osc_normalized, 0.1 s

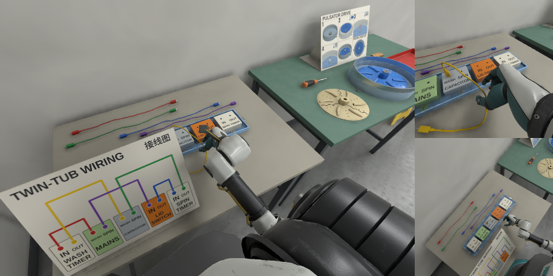R 448 -296 80, 45 37 -81, 63 -77 0, 18, tips 15 24 124, 15 70 126, 6 44 74, -10 40 66, -22 39 60. Base. Camera 56 -47 677, 53 -36 -77, -56 -83 0

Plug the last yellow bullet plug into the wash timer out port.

[0.007, 0.003, -0.014, 0.000, 0.000, 0.000, 0.63, 0.000, 0.000, 0.000, 0.000, 0.000, 0.000, 0.000, 0.000, 0.000, 0.000, 0.000, 0.000, 0.000, 0.000, 0.000, 0.000, 0.000, 0.000]
